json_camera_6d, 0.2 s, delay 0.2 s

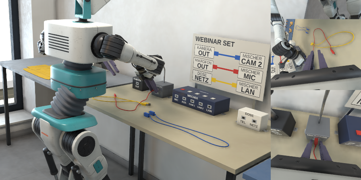R 115 0 2191, 40 70 59, 66 22 -72, 29. L -121 -108 2141, 53 78 -32, -72 62 32, 18. Base. Camera 641, 4 -96 -27
{"right": {"position": [0.115, 0.000, 2.191], "rotation": [0.635, -0.677, 0.373, 0.660, 0.224, -0.717], "gripper": 0.029}, "left": {"position": [-0.121, -0.108, 2.141], "rotation": [-0.446, -0.059, -0.893, -0.718, 0.619, 0.319], "gripper": 0.018}, "base": [0.000, 0.000, 0.000]}

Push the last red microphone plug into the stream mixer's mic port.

{"right": {"position": [0.100, -0.022, 2.166], "rotation": [0.637, -0.670, 0.380, 0.672, 0.242, -0.700], "gripper": 0.029}, "left": {"position": [-0.123, -0.099, 2.142], "rotation": [-0.294, -0.091, -0.952, -0.784, 0.593, 0.185], "gripper": 0.018}, "base": [0.000, 0.000, 0.000]}
